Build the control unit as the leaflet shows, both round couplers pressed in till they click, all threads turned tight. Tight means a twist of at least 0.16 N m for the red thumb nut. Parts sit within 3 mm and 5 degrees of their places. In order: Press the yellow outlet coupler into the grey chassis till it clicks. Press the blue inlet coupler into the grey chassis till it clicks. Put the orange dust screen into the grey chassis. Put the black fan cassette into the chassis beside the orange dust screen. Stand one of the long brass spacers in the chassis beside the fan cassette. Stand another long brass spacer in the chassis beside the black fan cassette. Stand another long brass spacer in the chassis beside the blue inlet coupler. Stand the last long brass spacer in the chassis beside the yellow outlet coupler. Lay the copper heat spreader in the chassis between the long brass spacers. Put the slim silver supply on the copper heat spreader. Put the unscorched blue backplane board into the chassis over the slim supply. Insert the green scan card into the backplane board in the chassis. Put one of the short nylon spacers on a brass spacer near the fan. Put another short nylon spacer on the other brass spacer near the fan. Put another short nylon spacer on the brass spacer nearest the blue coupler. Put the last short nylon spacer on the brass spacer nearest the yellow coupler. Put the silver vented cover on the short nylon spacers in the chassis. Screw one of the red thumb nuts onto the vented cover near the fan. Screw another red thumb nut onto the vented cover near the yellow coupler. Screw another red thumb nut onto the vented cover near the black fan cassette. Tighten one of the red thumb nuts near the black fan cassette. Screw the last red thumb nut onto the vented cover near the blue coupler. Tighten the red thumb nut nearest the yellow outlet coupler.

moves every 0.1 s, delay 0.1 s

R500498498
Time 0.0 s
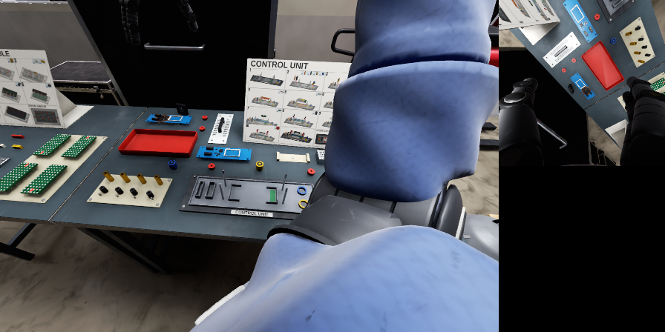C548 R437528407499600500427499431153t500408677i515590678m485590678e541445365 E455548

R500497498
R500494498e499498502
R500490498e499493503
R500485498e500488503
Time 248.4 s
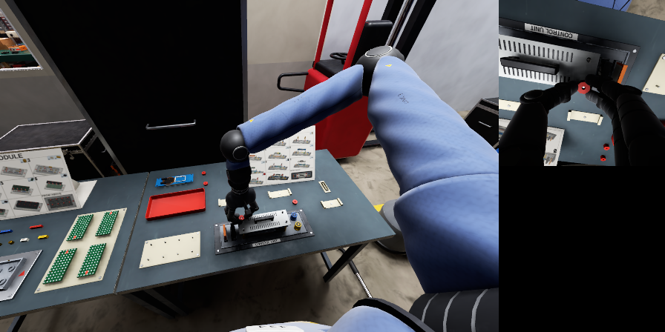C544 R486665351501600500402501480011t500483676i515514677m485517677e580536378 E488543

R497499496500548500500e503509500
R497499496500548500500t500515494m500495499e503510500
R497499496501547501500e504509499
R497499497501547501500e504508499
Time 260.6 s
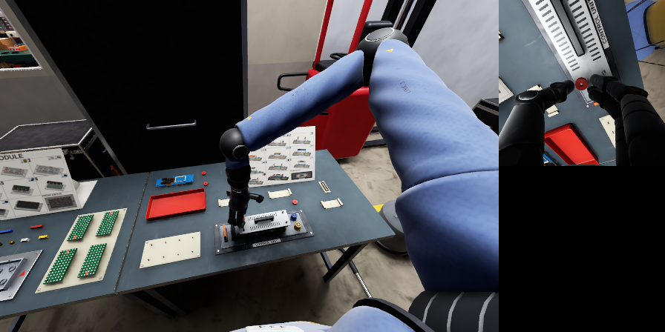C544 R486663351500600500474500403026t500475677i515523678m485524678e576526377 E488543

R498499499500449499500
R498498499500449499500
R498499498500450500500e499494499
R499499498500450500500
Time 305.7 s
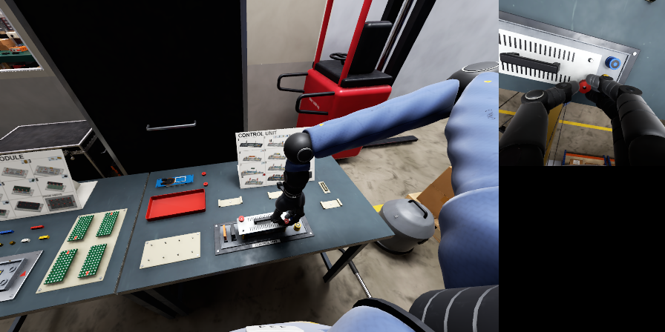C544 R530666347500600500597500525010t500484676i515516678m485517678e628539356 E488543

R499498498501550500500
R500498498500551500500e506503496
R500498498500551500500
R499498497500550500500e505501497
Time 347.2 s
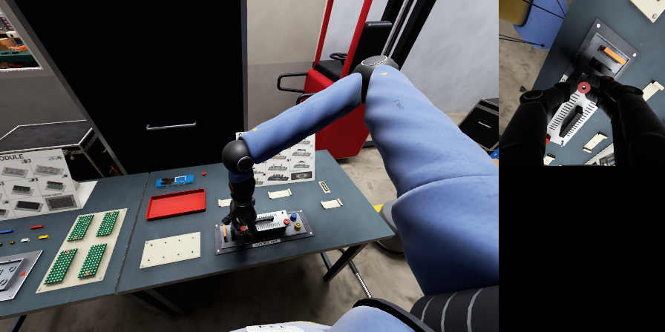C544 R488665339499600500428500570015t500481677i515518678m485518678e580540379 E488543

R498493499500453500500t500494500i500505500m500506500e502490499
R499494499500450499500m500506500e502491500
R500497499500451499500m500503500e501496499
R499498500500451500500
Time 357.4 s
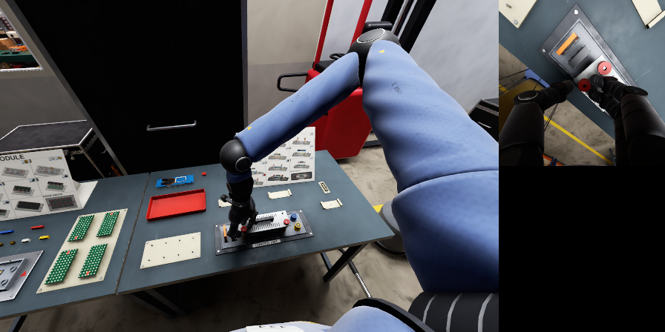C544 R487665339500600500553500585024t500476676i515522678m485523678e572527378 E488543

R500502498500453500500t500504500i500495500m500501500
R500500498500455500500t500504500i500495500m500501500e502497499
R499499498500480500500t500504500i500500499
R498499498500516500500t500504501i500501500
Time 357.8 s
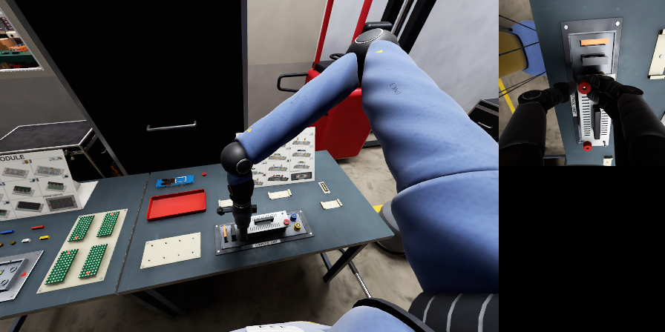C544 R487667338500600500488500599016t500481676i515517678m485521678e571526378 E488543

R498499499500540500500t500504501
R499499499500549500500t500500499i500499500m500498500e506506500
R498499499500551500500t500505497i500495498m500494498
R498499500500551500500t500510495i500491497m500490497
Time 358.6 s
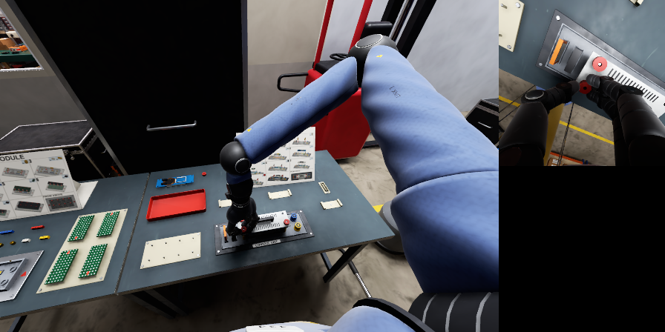C544 R487667339500600500586500551011t500485676i515517678m485519678e573530379 E488543

R500498498500550500500
R500499498500551500500
R500499497500551500500e507507500
R500499497500550500500
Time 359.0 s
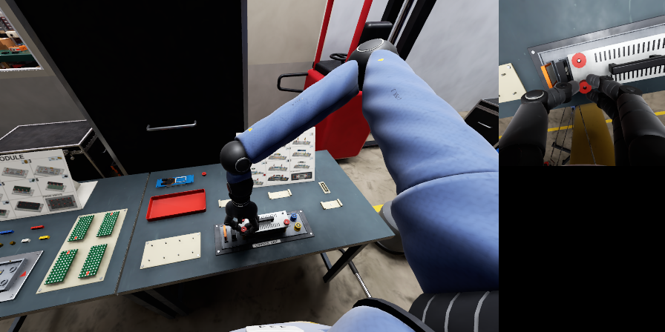C544 R487667340499600500598501480011t500485676i515516678m485519677e575532379 E488543

R500499497500551500500
R500499496500551500500e507506500
R500499496500550500500e506504500
R499499496499550500500e504506499
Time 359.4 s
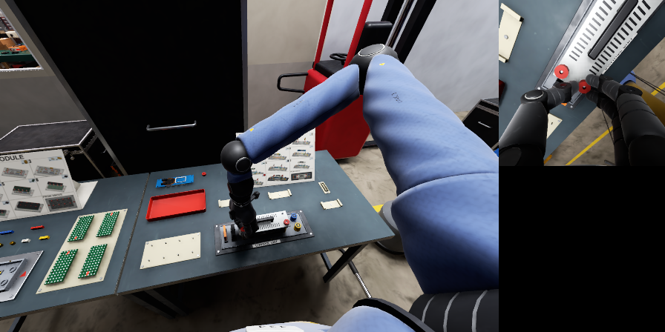C544 R487667340499600501552501415011t500483676i515515678m485517677e576534378 E488543

R499499496499550500500i500492497m500494498
R499499496500551500500
R499499496500551500500e507507500
R498499496500550500500e506506500
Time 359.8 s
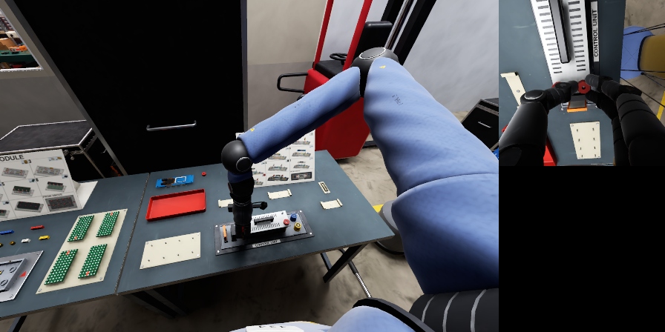C544 R488667340500600501490501400011t500483676i515515678m485517677e577537379 E488543

R498499496500548500500e507507500
R498499496500548500500e508507500
R498499496500548501500e508506499
R497499496500549501500e507507499
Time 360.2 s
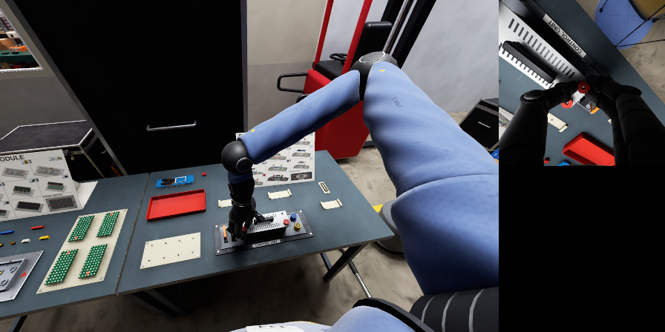C544 R488667340500600500422500438011t500483676i515514677m485517677e578539379 E488543

R497499496500548500500e506509500
R497499496500548500500e505507500
R497499496500548501500e507506499
R497499496500549501500e507505499
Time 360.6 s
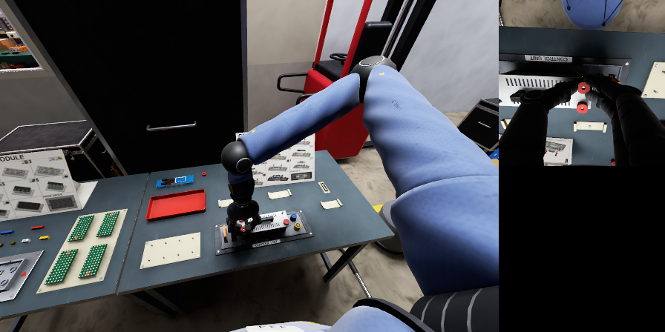C544 R488667339500600500400500494011t500483676i515514677m485517677e578541379 E488543

R497499497500548500500
R497499497500548500500
R496499497500546500500t500515493i500494497e506507500
R497499497500536501500e506503499
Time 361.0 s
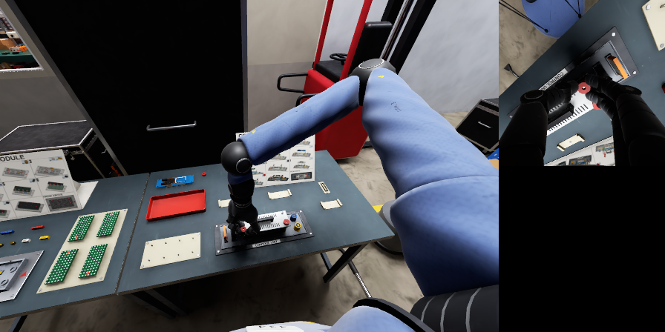C544 R488667339500600500426500567010t500483676i515514677m485518677e579544379 E488543

R497499498500518500500
hold
hold
Rt500510496i500494498m500494498
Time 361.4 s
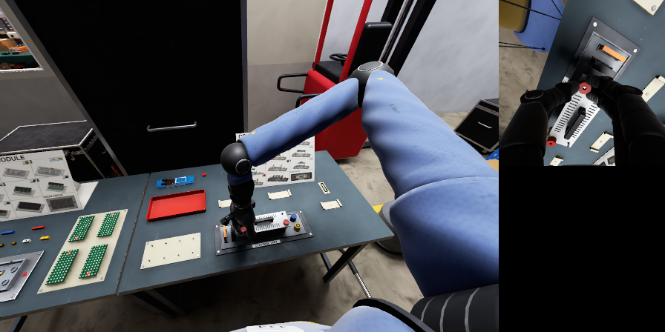C544 R488668338500600500444501583010t500484675i515515677m485518677e579544379 E488543

Rt500503499i500498500m500498500
R497498500501496501500t500499500i500501500m500501500
R497496500500481501500t500498500i500502500m500502500
R498494500500464500500t500498500i500504500m500504500
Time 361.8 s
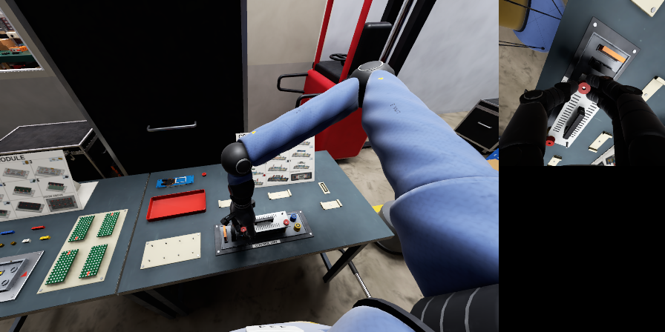C544 R488668339500600500440500580014t500482676i515516678m485519678e579544379 E488543

R499493500500454500500t500497499i500505500m500504500
R499494500500451500500e502492498
R499496500500450500500m500500499e503490499
R499497499500451500500t500498500i500502500m500499500
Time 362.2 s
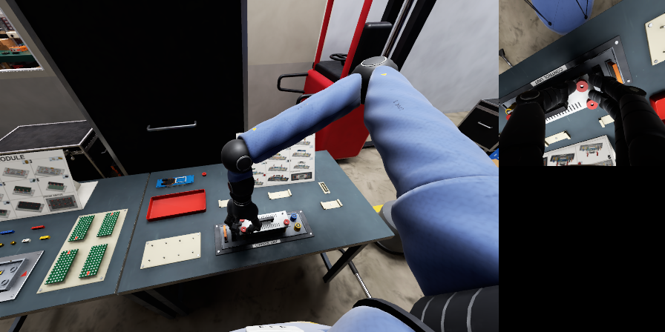C544 R488665339500600500404500527021t500479675i515521677m485523678e580541379 E488543

R499497500500452500500t500497501m500500501
R500500499500451500500m500501501e501498498
R499499500500451500500i500501500
R499499499500452500500
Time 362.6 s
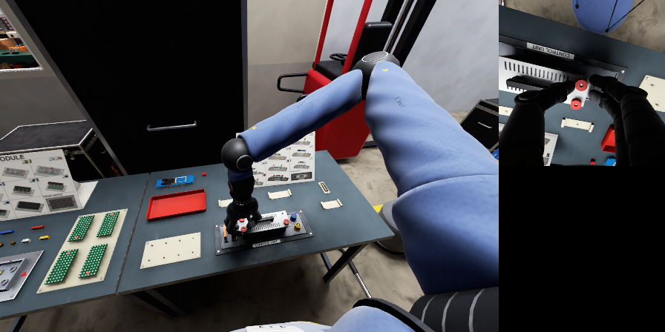C544 R488664339500600500410500457024t500476676i515522678m485523678e579538379 E488543

R498498500501452500500e501495500
R499499499501452500500
R498499499500452500500
R498500499500450499500e500497500
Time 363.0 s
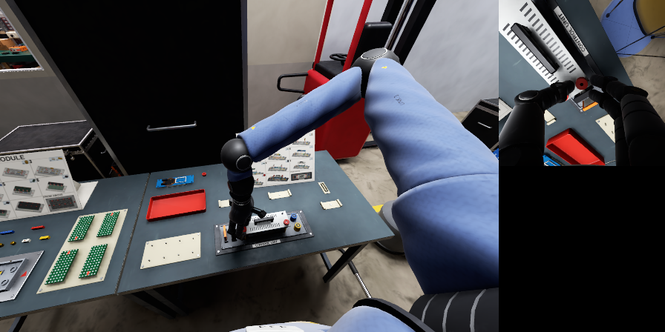C544 R487665340500600500459500409025t500476676i515523678m485523678e578536379 E488543

R498499499500449500500
R498498499500450500500e500494499
R499498498500450500500
R499499498500450500500
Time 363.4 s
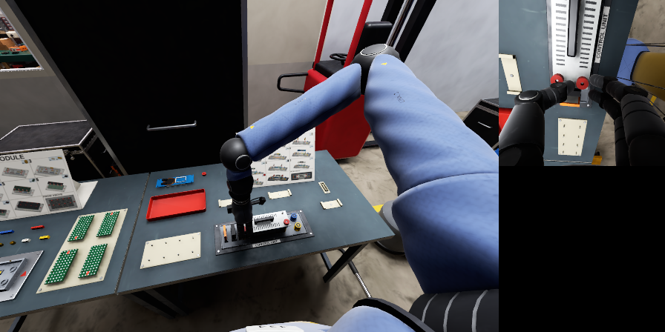C544 R487664340500600500530500405025t500476676i515523678m485523678e577534379 E488543

R499499498500450500500e500496499
R498499498500450500500
R498499498500449500500e498494499
R499499498500450500500
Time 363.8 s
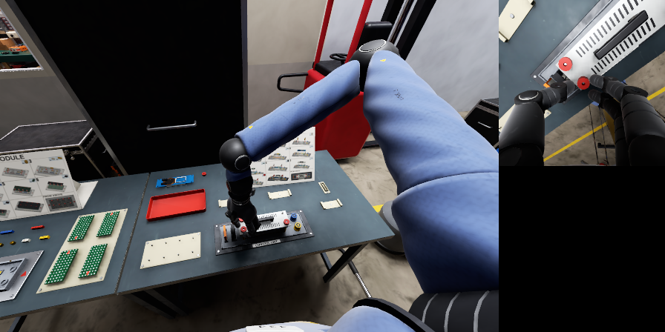C544 R487665339500600500586500450025t500476676i515523678m485523678e575532379 E488543

R499498498500450500500
R500499498500450500500e501496499
R500499498500449500500
R499499498500449500500
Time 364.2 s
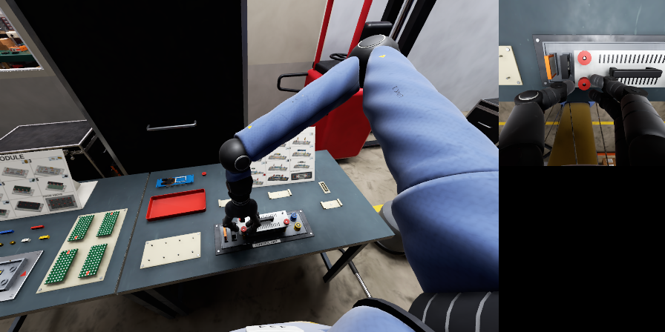C544 R487665339500600500598500520025t500476676i515523678m485523678e574530379 E488543

R499500498500451500500e503497500
R500502498500451500500
R500503498500452500500t500504501i500496501m500495500e502498500
R500503498500452500500
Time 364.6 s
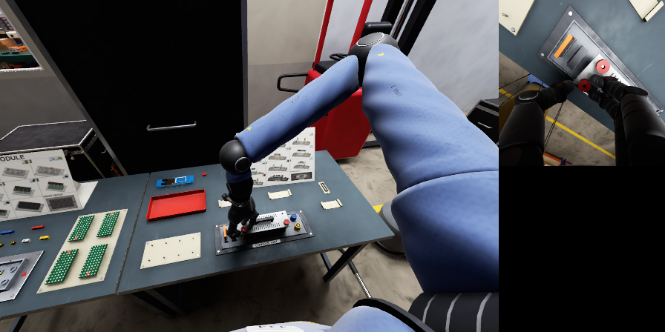C544 R487666339500600500560500580025t500476676i515523678m485523678e573528379 E488543

R500502499500452500500t500505500i500496500m500495500e501498499
R500502498500452500500t500506500i500494500m500500499
R500501498500455500500t500506500i500494500m500501500
R499499498500481500500t500506500i500495500e504499500
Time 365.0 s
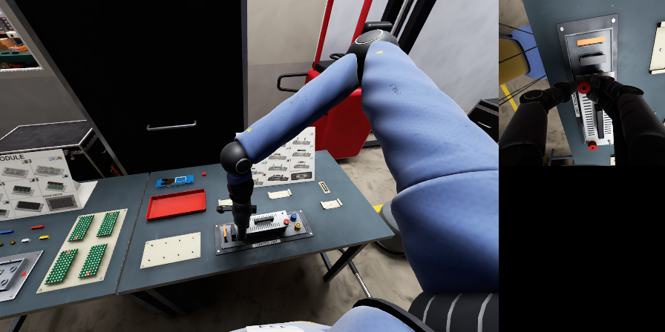C544 R487667339500600500495500600014t500482677i515517678m485520678e572527379 E488543

R498499499500516500500t500504498i500497498m500497499
R498499499500540500500t500508496i500494497m500492497e504505500
R498499499500549500500t500512494i500491496m500488496
R498499499500551500500t500513494i500490496m500488496e505506500
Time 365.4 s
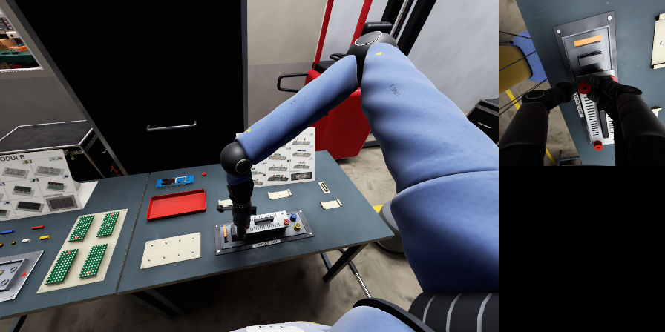C544 R487667339500600500521500598011t500484677i515516678m485520678e572528379 E488543

R498499499500550500500
R498498499500550500500i500490496
R499498499500550500500e505506499
R499499499500551500500
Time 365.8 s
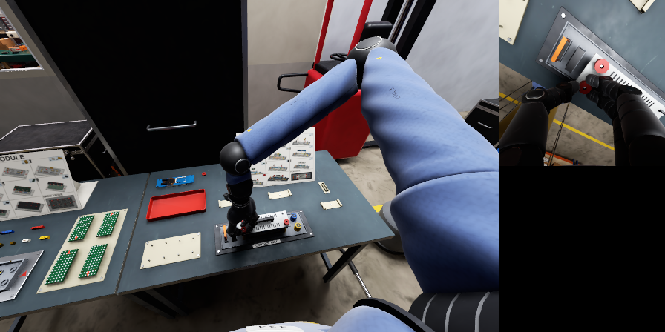C544 R487667339500600500581500559010t500485676i515516678m485519678e573530379 E488543

R499498498500551500500
R500498498500551500500e508506500
R500499498500550500500
R499498497500550500500
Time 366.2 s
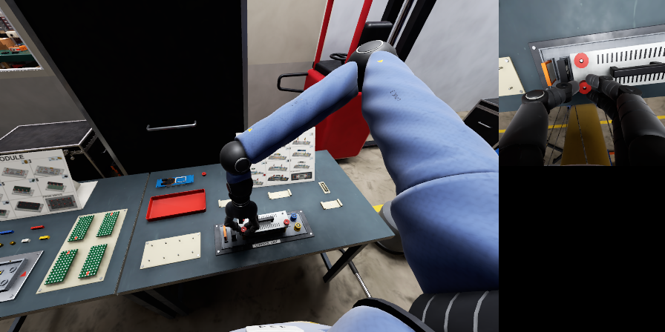C544 R487667339500600500599500489010t500485676i515515678m485518678e574533379 E488543

R499498497500550500500e505507499
R499499497500551500500
R499498496500551500500
R499498496500551500500e507505500
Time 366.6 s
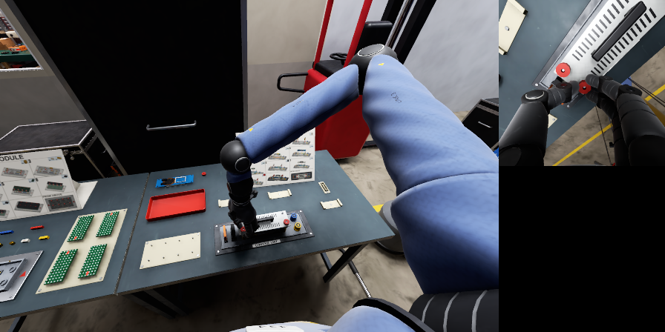C544 R487667340500600500567500425010t500484676i515515678m485518677e575534379 E488543

R499499496500550500500e506504500
R498498496500550500500e507506500
R498498496500550500500e508508500
R498499496500550500500i500492497m500493497e508507500
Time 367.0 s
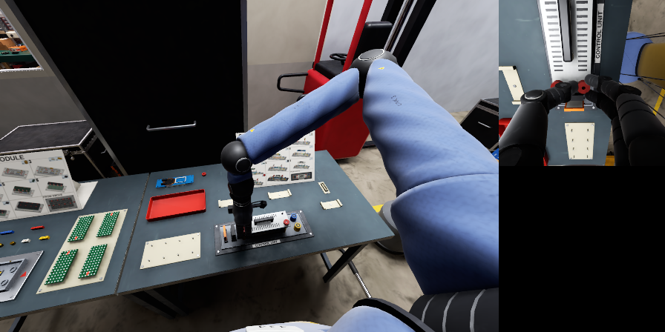C544 R488667340500600500500500400010t500483677i515514677m485516677e577537379 E488543

R498498497500550500500e506508499
R497498497500549500500e508507500
R497499497500549501500
R497499497500549501500e508505499
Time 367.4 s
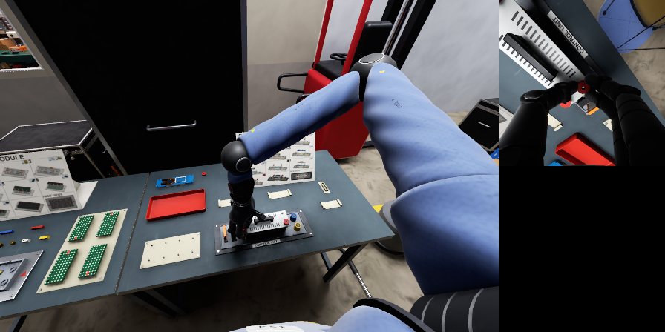C544 R488668340500600500434500425010t500483677i515513677m485516677e578540379 E488543

R497498497500548500500
R497498497500548500500
R497499497500549501500e508506499
R497499497500549501500
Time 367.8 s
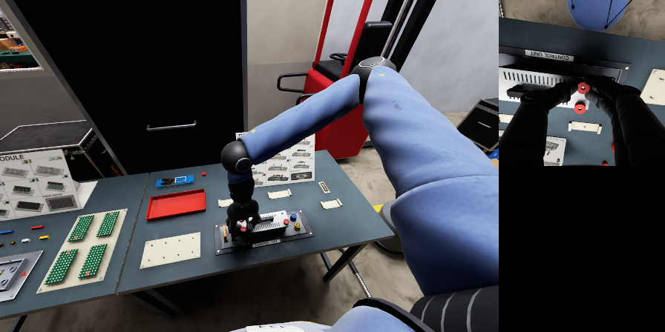C544 R488667339500600500401500485010t500483677i515513677m485516677e579541379 E488543

R497499497500549500500
R497498497500548500500e504507499
R496498497500547501500e500489499
R497498498501546501500e497483499
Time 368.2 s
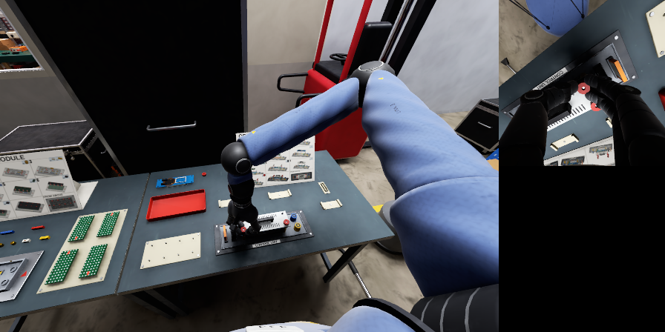C544 R488667339500600500420500560010t500483676i515513677m485517677e578542379 E488543

R497498498501536500500
R497498498500518500500t500515494i500493497m500492498
hold
hold
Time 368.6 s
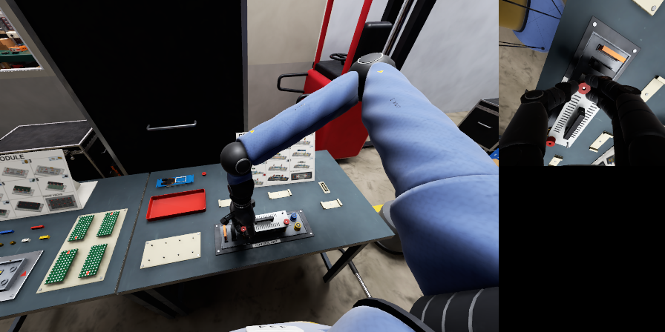C544 R488667339500600500444500583010t500484676i515514677m485518677e577539379 E488543

R499499499500500500500
hold
hold
R499499499
R499499499500500500500
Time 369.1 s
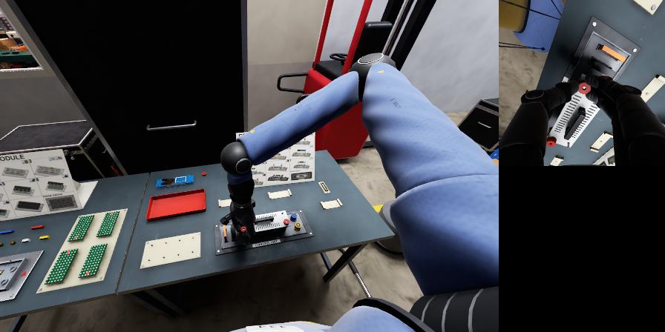C544 R488667339500600500444500583010t500484676i515515678m485518678e577539379 E488543

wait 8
Rt500508497i500495498m500495498
R498499499500499500500t500501500i500499500m500499500
R497497500500490501500t500499500i500501500m500501500
R498495500500474501500t500498500i500503500m500503500
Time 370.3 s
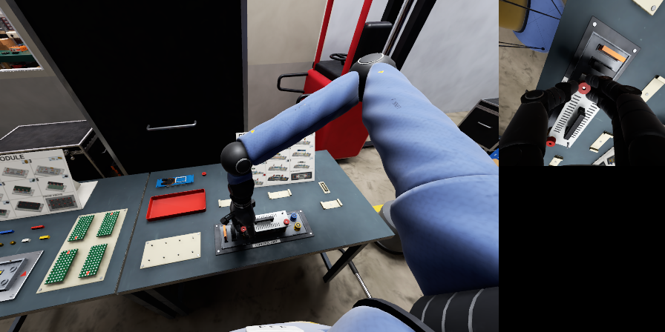C544 R488667339500600500440500580013t500482677i515515678m485518678e578539379 E488543

R499494499500460500500t500497499i500504500m500504500e504492499
R499494499500453499500t500495499i500507500m500506500e502490500
R499494499500450500500t500495499e502493498
R500497500500450500500t500496500m500501500e504495498
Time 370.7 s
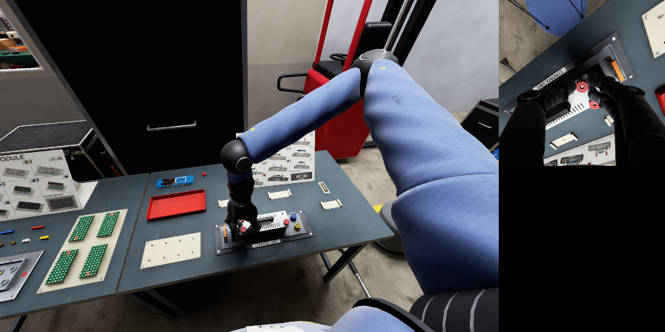C544 R487666339500600500407500537022t500477676i515520678m485523678e577537379 E488543

R500498500500451500500i500502500
R500498500500452500500
R499499499500452500500e500496499
R499499499500452500500
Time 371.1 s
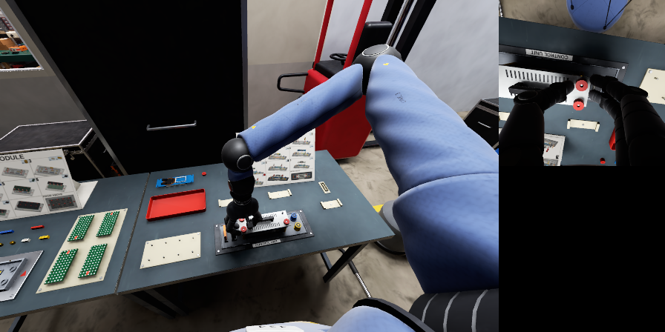C544 R488665339499600500405499468026t500475676i515523678m485523678e578534378 E488543

R498499500501451500500
R498499500501452500500e499496499
R498499499500451500500
R499498499500451499500e501494500
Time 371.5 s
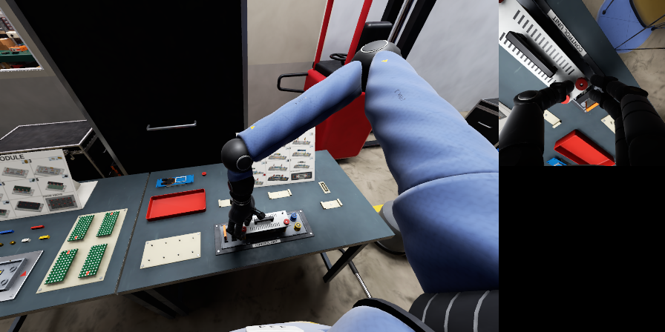C544 R487665340499600500450500414026t500475676i515523678m485523678e576532379 E488543

R499499499500450500500
R498499499500450500500e499495499
R498500498500450500500
R498498498500450500500e498494499
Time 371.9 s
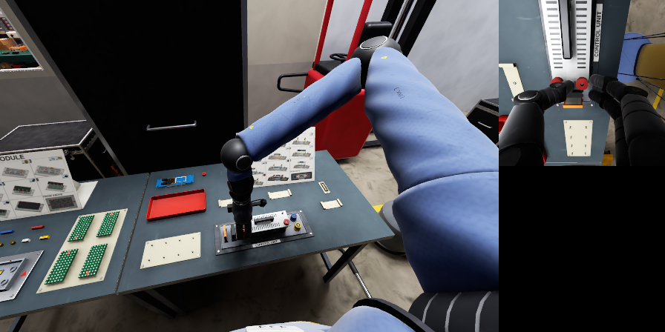C544 R487665340500600500520500402026t500475676i515523678m485523678e575530378 E488543

R499498498500449500500
R499498499500449500500
R499500498500450500500e500496499
R498499498500450500500
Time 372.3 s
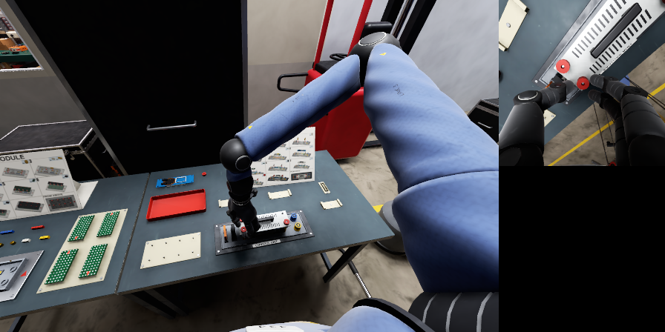C544 R487665339500600500580500440026t500475676i515523678m485523678e574528378 E488543

R498499498500449500500
R499498498500450500500e501495499
R500499498500450500500
R500499497500450500500e500494499
